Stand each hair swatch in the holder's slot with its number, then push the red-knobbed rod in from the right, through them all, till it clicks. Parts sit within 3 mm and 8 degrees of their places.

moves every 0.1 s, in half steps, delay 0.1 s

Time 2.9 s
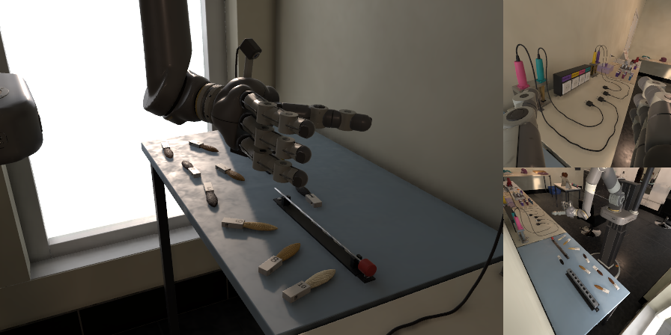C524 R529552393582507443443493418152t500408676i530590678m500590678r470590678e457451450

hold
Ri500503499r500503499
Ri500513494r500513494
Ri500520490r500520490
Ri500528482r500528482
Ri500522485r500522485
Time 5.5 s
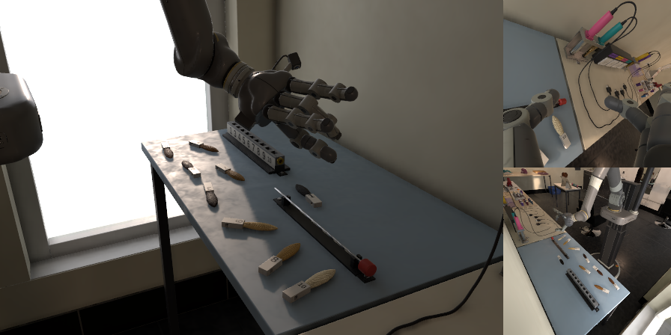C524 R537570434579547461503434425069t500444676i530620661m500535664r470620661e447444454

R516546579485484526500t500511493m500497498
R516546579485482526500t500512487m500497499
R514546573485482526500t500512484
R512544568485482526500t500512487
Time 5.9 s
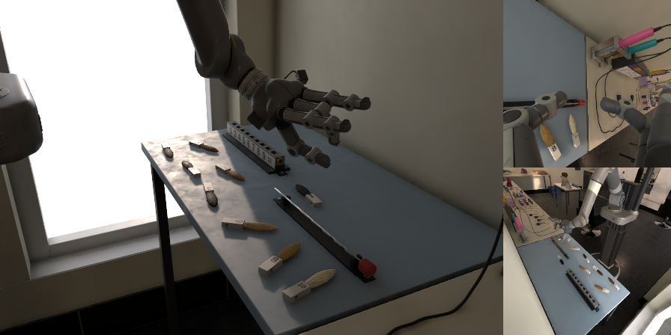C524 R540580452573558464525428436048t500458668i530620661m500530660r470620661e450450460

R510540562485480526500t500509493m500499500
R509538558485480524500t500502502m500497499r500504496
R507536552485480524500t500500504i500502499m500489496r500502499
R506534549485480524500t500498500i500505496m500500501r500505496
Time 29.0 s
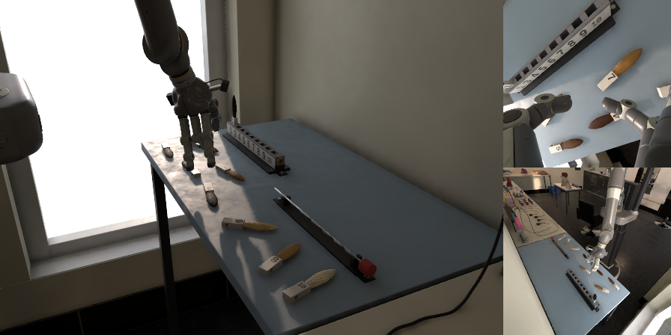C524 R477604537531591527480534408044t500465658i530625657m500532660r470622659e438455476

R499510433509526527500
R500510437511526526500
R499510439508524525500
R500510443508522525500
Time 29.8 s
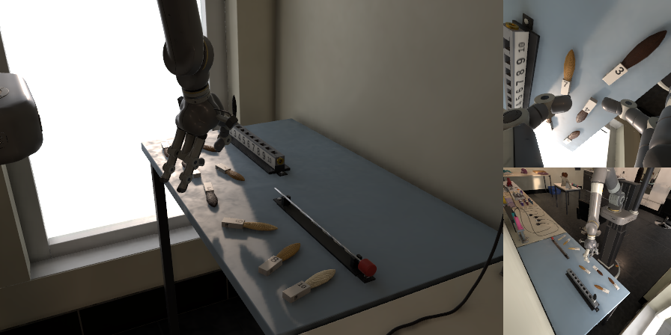C524 R477608512506594532435529429044t500465658i530625657m500532660r470622659e455452455

R499512465506522525500
R503512465507522527500
R503512470507524527500
R501512472506524525500
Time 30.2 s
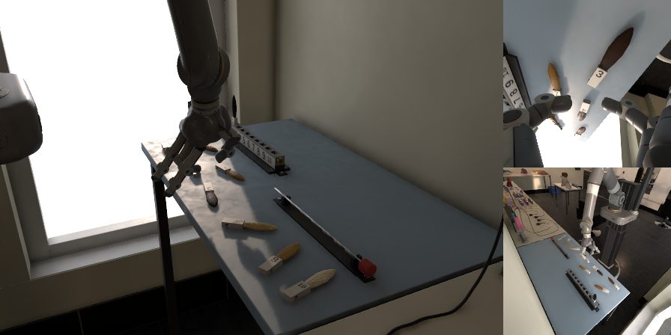C524 R477610505494592538419517444044t500465658i530625657m500532660r470622659e458453453

R501512478506522525500
R502514480507524527500
R503514484507524527500
R502514487506524525500
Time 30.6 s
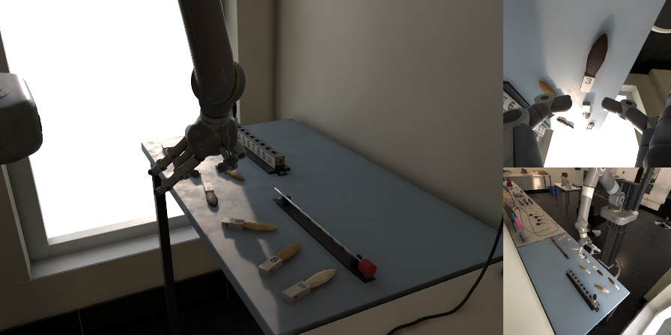C524 R477613500483588544408501462044t500465658i530625657m500532660r470622659e463457451

R503514489506522523500
R502514493505520522500
R501510497504512513500
R500504500
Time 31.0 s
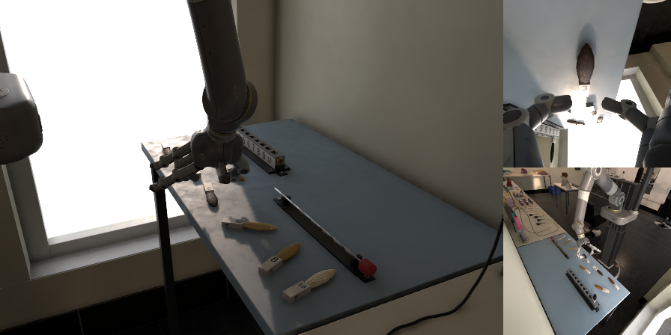C524 R477616498476583551404486477044t500465658i530625657m500532660r470622659e469463449

R498500501500500500500
hold
hold
hold
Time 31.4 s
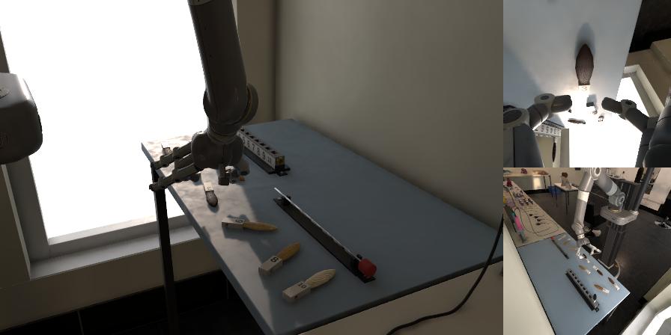C524 R477616498476582551404485477044t500465658i530625657m500532660r470622659e470464448

R501518502t500510500m500491500r500503497
R501536504t500513500m500488500
R501534502t500512500m500488500e520530497
R500522500t500509500m500488500r500503497e515518493
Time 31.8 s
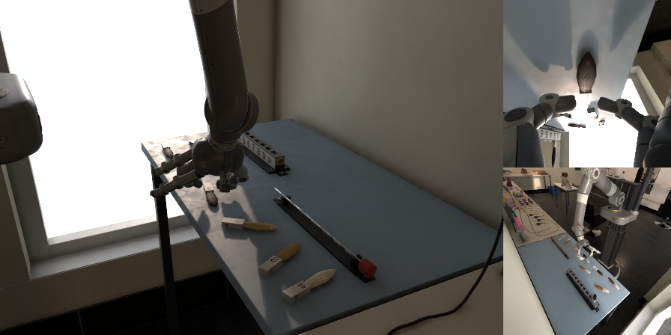C524 R477621499475582551404485477027t500474658i530625657m500524661r470622660e472468449

R497510499t500507500m500494500
R497504499t500506500m500494500
R498502501t500497498i500499501m500496497r500503497
Rt500500496i500495504m500489493r500499500
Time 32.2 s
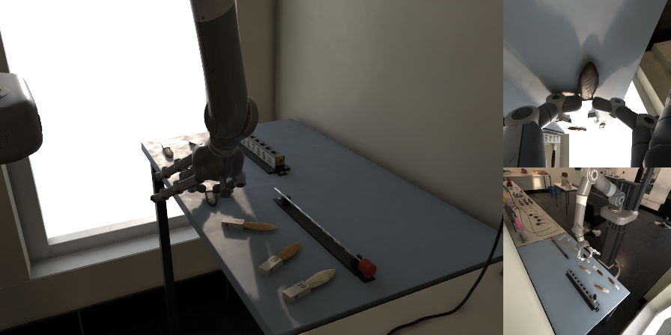C524 R477623499476582551404486477014t500480659i530625657m500517661r470621660e474470448

Rt500504495i500493506m500483490r500496503
Rt500506496i500493506m500485492r500494505
Rt500510496i500492506m500484493r500495504
Ri500492506r500496503
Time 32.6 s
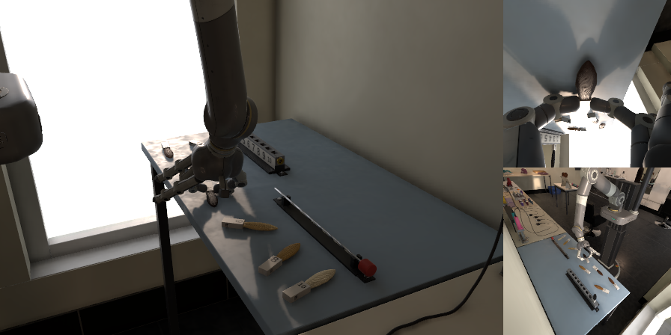C524 R477623499476582551404486477014t500477657i530618663m500514659r470613667e474471448

Ri500506495r500504497
Rt500510495r500504497
Ri500508494m500484491
Ri500505495r500504497
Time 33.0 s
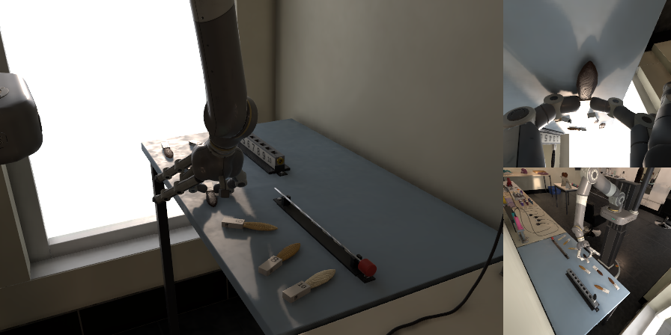C524 R477623499476582551404486477013t500478657i530621660m500514660r470615665e474470448

Ri500503497r500504497
Ri500504497
Ri500504497r500504497
hold
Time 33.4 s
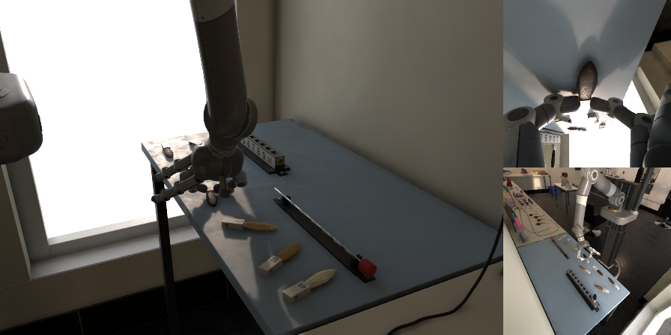C524 R477623499476582551404486477013t500478657i530623659m500514660r470618663e474470448

hold
hold
R500490500
R497476505
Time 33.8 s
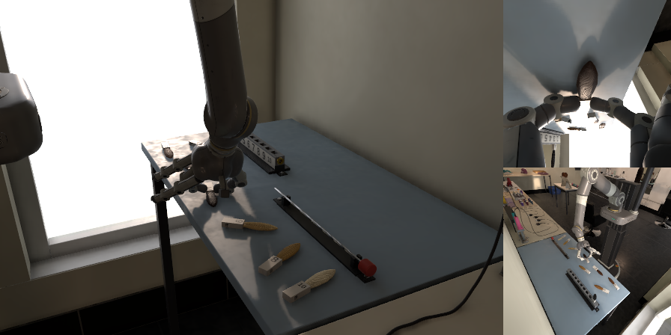C524 R477623499476582551404486477013t500478657i530623659m500514660r470621661e474470448

R487462532
R477454556499498496500
R480464553495490485500
R490480533492482475500
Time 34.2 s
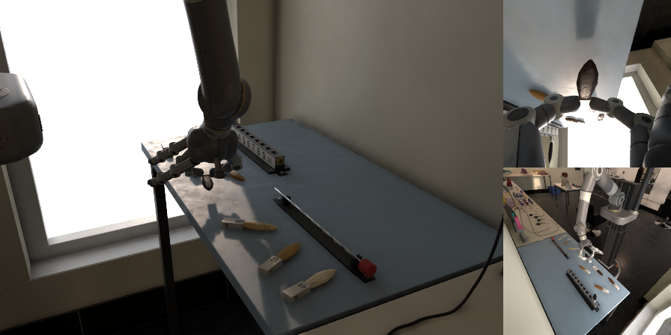C524 R473615507477583550404488476013t500478657i530623659m500514660r470621660e468464451

R495486523491480473500
R496488525491480472500
R494488527489480472500
R494486527489482472500
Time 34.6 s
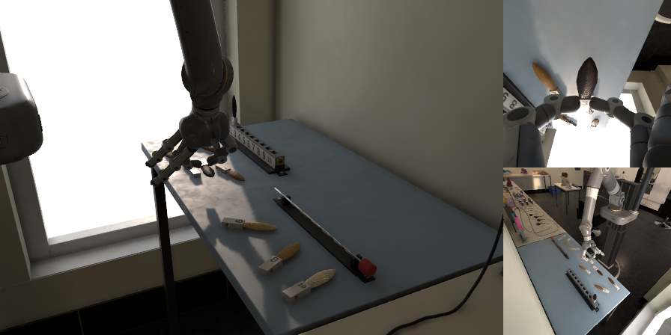C524 R472612512489590541408506461013t500478657i530623659m500514660r470621660e459457457

R496486527490482470500
R496486527488482470500
R496486527489482472500e483490506
R498486532488482470500e508498487
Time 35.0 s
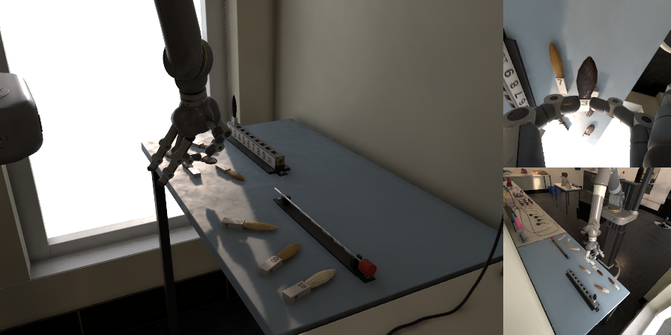C524 R472609518504594533418522447013t500478657i530623659m500514660r470621660e451453462

R501486529488482470500
R504484532488484470500e475496525
R499484534486484471500
R499486534486484471500
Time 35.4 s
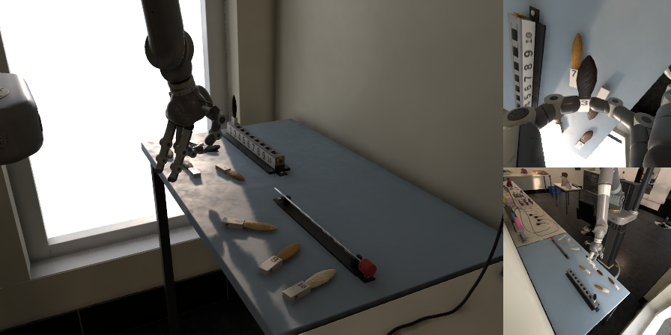C524 R472606525521594526433533434013t500478657i530623659m500513660r470621660e449452463

R503486533486484471500
R504486532484486472500
R501488534484486472500
R501488535484486470500
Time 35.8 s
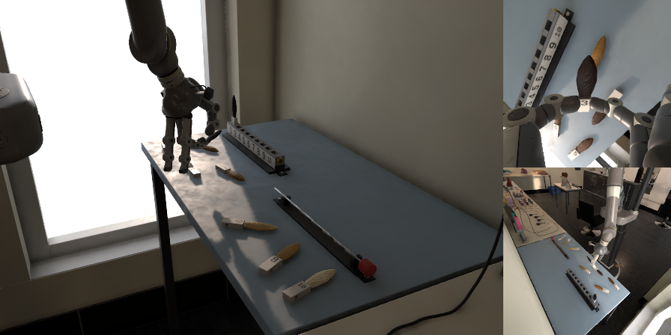C524 R473602532538590519449538423013t500478657i530623659m500513660r470621660e440452472

R505488534484486470500
R506488536484486472500
R506488536482486472500
R508488535482486470500
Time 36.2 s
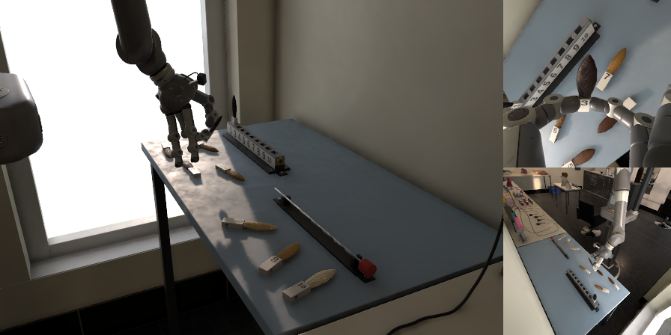C524 R474599540556582514468537413013t500478657i530623659m500513660r470621660e432456481

R508490537482486470500
R509490539480486473500
R509488539480488473500
R509490539480488473500
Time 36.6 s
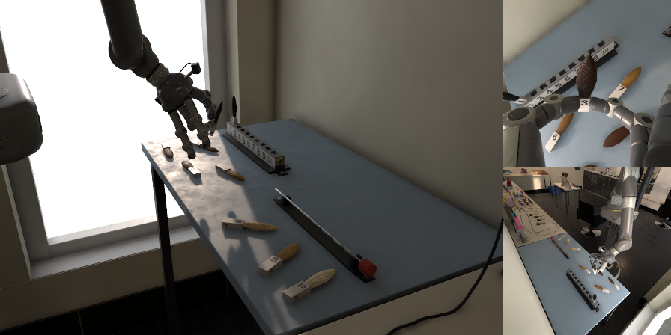C524 R477597548570570510485528405013t500478657i530623659m500513660r470621660e426463489

R509490541480486473500
R512490542479484473500
R513490544479486473500
R512492549480486473500e485552530
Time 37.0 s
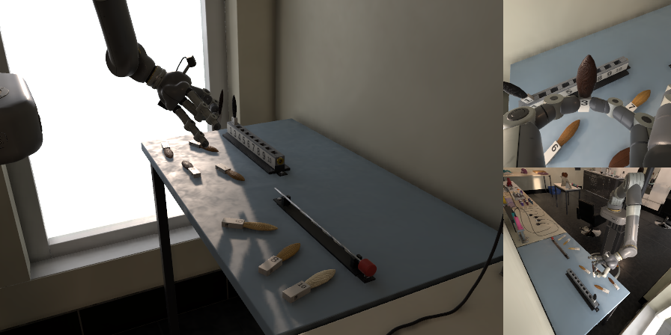C524 R479594558582556508500514401013t500478657i530623659m500513660r470621660e419471497

R513492552479484475500e488552527
R518494553480482477500
R517496558482480477500
R517498564482478478500
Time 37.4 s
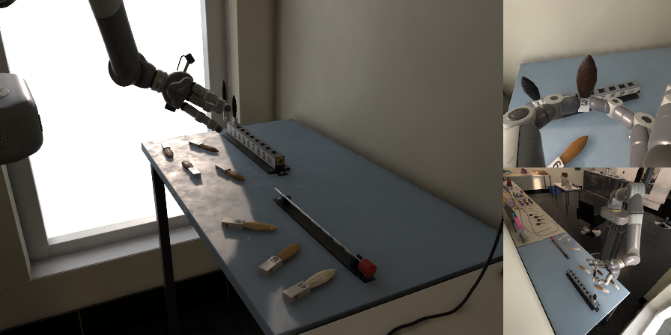C524 R483592570590541511513496401013t500478657i530623659m500513660r470621660e416483503

R519506570485474482500
R521514569492472484500
R520522553500474487500
R515528533506476492500
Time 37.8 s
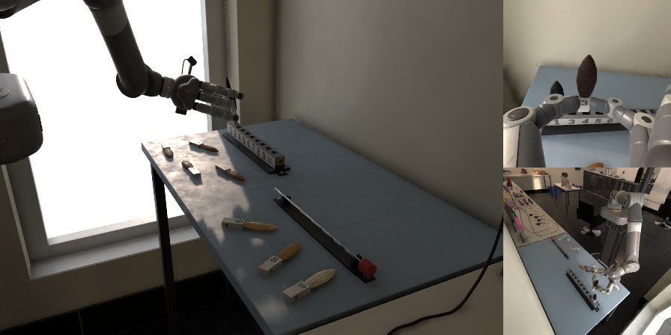C524 R487594585592530524529484406013t500478657i530623659m500513660r470621660e415494507

R509518514505484496500
R503508503
hold
hold
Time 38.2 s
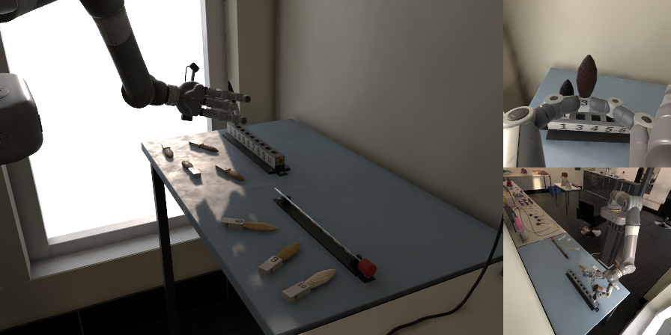C524 R489597588591527533537485408013t500478657i530623659m500513660r470621660e415499508

hold
R502518499504500492500
R502536499503502484500
R500538500503500489500
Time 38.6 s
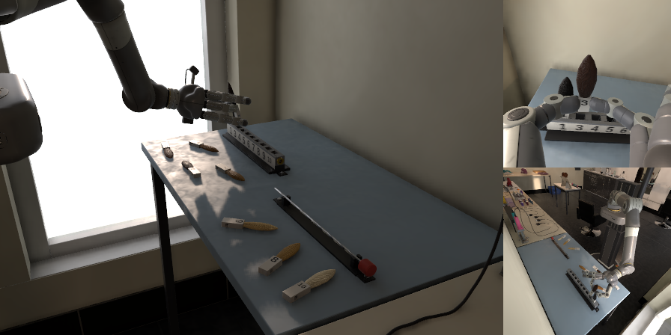C524 R489600588592523533537485408013t500478657i530623659m500513660r470621660e415501509

R498524501
R499512498
R499510498
R498508501
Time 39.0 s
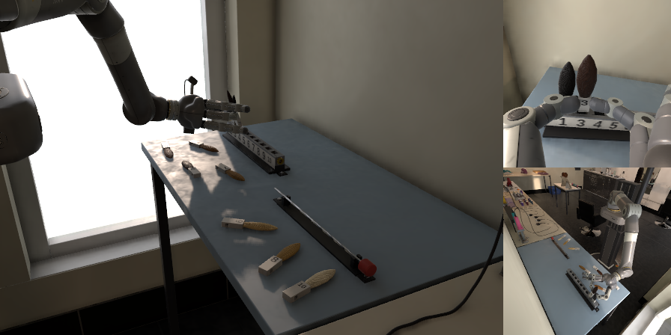C524 R489604588592519533536485408013t500478657i530623659m500513660r470621660e413510510

R496502501
R496500499501500504500
R498498501501500510500
R504498501501500521500
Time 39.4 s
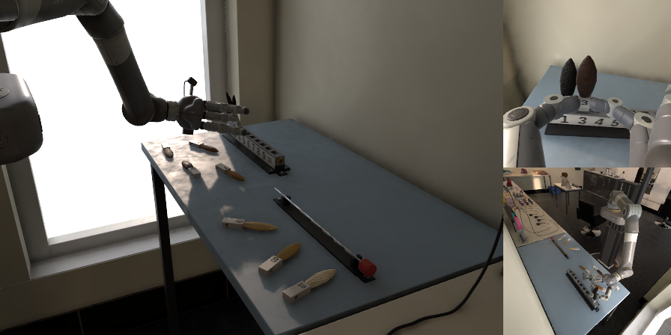C524 R488605589592521533537486408012t500478657i530623659m500513660r470621660e413510510

R510498499502500531500
R514500497503500533500
R512502498500500532500
R508504499496498527500
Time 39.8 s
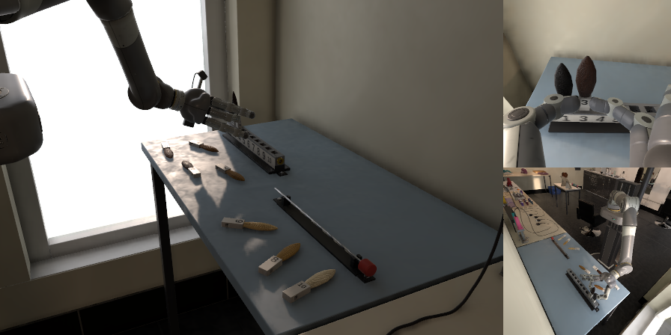C524 R490606588585540533538495408012t500478657i530623659m500513660r470621660e420500507

R504506499494496521500
R503510497491494524500
R501510497489494531500
R503508497488492534500
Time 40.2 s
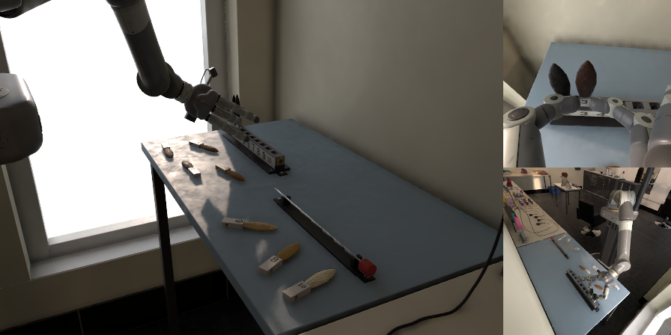C524 R491608588575557533542497409012t500478657i530623659m500513660r470621660e427494503

R501506497490492533500
R499502498494494521500
R500500500
hold
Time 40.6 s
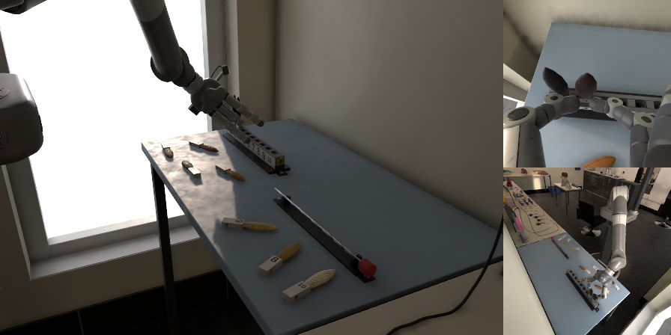C524 R491609588562571532546500411012t500478658i530623659m500513660r470621660e436489498

hold
R499502498t500507496i500503498m500488494r500503497
R497504499t500503499i500501499m500496498r500501499
Rt500499500i500499500m500501500r500500501
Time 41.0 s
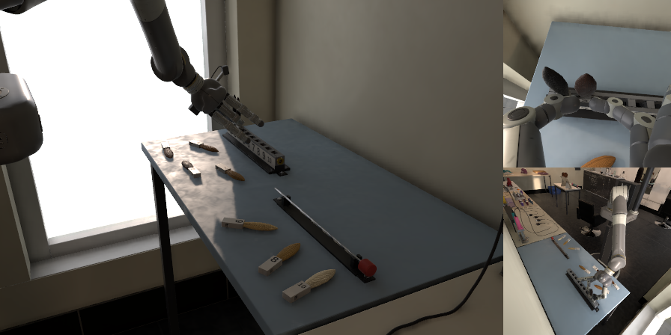C524 R491610588562572532546500411012t500478658i530623658m500513660r470622660e437489498

Rt500498500i500499501m500502500
Rt500496500i500499501m500504500
Rt500496500i500499501m500508500r500499500
Rt500499500i500501499r500502498
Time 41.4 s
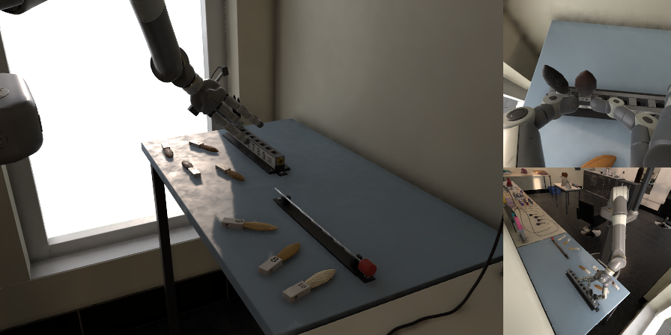C524 R490610588562572532546500411017t500475658i530623659m500516660r470620661e437489498

Rt500503500m500503500r500504496
Rt500501500m500503500r500505496
Rr500505496
Ri500501499r500505496
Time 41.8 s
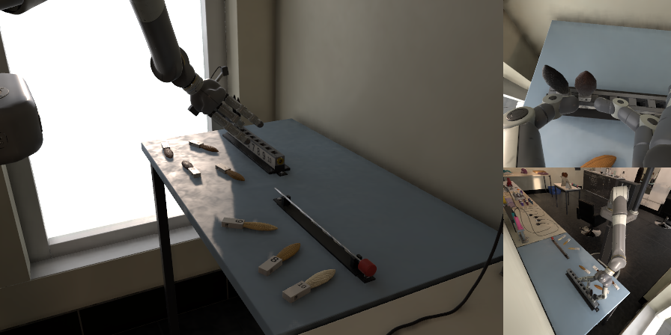C524 R490610588562572532546500411022t500476658i530624658m500521660r470620661e437489498

Rr500504496
Rr500502498
Rr500502498
Rt500499500m500501500r500504496
R497498497t500490501m500509500
